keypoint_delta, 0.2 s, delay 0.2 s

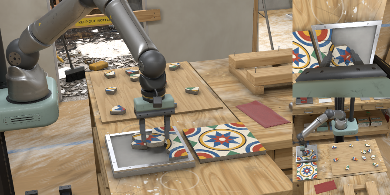R -7 653 1287, 0 100 -1, -98 -1 -20, 59. Base. Camera 723, -2 38 92, 100 5 0

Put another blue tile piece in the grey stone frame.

R501504500488499500510499506 B500500500
